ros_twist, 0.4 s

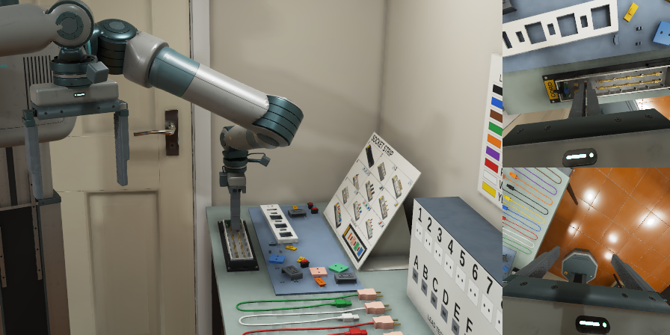R 626 -15 434, 0 0 -100, 0 -100 0, 128. L 40 588 39, 0 0 -100, 92 -39 0, 5. Base. Camera 1716 -318 803, -83 47 -30, 49 87 1

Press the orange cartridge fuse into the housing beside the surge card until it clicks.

right_twist: {linear: {x: 0.000, y: -0.001, z: 0.000}, angular: {x: 0.00, y: 0.00, z: 0.00}}
right_gripper: {position: 0.128}
left_twist: {linear: {x: -0.007, y: -0.013, z: -0.022}, angular: {x: 0.00, y: 0.00, z: 0.00}}
left_gripper: {position: 0.000}
cmd_vel: {linear: {x: 0.000, y: 0.000}, angular: {z: 0.000}}
